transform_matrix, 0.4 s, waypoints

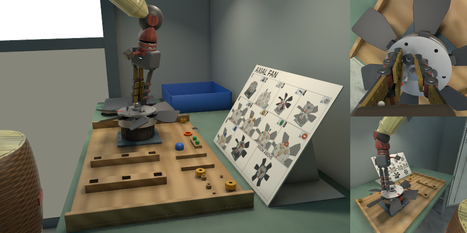R 549 150 154, -15 17 -97, 60 -77 -23, 20. Base. Camera 416 -909 387, 23 93 -28, 97 -24 -3
matrix: 0.788 0.598 -0.145 0.549 0.616 -0.768 0.174 0.150 -0.008 -0.227 -0.974 0.154; gripper: 0.020
base: 0.000 0.000 0.000

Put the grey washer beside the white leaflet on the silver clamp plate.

matrix: 0.787 0.599 -0.146 0.549 0.617 -0.768 0.170 0.150 -0.011 -0.224 -0.974 0.152; gripper: 0.018
base: 0.000 0.000 0.001
